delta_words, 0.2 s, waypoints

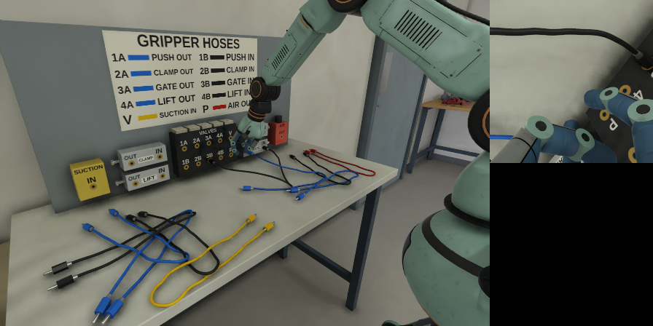R -8 319 892, -28 93 25, -63 -37 68, 33, tips 0 28 102, 20 12 146, -20 12 146. Base. Camera 413, 0 37 93, 100 1 0

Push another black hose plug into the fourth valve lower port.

R left 38 up 1 near 45 tipnear 2 ccw 2 tipright 1 open 1t500500500i500500500m501500500 B500500500
